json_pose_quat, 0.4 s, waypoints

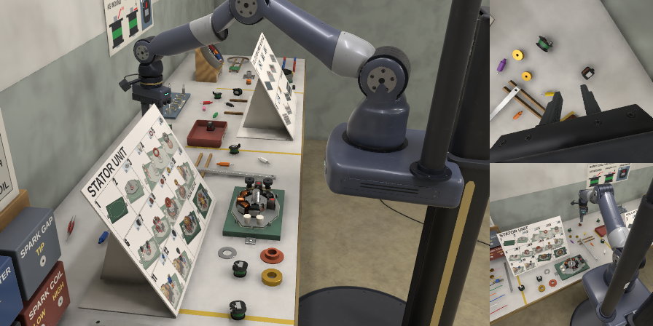R 698 -73 909, 1 4 -100, 95 -33 0, 36. Base. Camera 136 1190 1483, 19 -87 -46, -97 -22 2
{"arm": {"position": [0.698, -0.073, 0.909], "rotation": [0.011, -0.814, -0.580, -0.016], "gripper": 0.036}, "base": [0.000, 0.000, 0.000]}

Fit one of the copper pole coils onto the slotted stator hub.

{"arm": {"position": [0.719, -0.078, 0.892], "rotation": [0.010, -0.975, -0.220, -0.035]}}
